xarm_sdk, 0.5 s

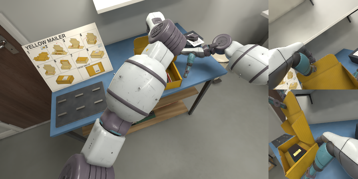R 814 -135 823, -25 72 -64, 94 33 0, 119, tips 21 -14 152, 30 129 153, 5 130 154. L 872 -15 1051, 51 -7 -85, -85 12 -52, 0, tips 22 -47 153, 31 -66 155, 6 -67 154. Base. Camera 377 206 1426, 55 -8 -83, -33 -94 -12
right.set_servo_cartesian([813.8, -134.6, 822.5, 179.8, -50.0, 109.7])
right.set_gripper_position(850)
right.move_thumb(21.4, -14.0, 151.8)
right.move_index(30.1, 129.3, 153.5)
right.move_middle(5.4, 129.9, 154.2)
left.set_servo_cartesian([871.7, -15.3, 1050.6, -148.7, 0.2, -98.2])
left.set_gripper_position(0)
left.move_thumb(21.9, -46.7, 152.8)
left.move_index(30.8, -65.8, 154.8)
left.move_middle(5.7, -67.5, 153.8)
base.move(0.0, 0.0, 0.0)

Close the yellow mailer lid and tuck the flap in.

right.set_servo_cartesian([813.4, -134.0, 822.9, 179.7, -50.0, 109.7])
right.move_thumb(21.3, -13.7, 151.2)
right.move_index(30.2, 129.5, 153.4)
right.move_middle(5.5, 130.1, 154.1)
left.set_servo_cartesian([839.1, -11.4, 1034.7, -129.1, 0.2, -98.2])
left.move_thumb(23.5, -63.6, 146.7)
left.move_index(29.7, -53.9, 150.1)
left.move_middle(6.0, -63.4, 152.0)
base.move(-0.2, 0.0, 0.0)
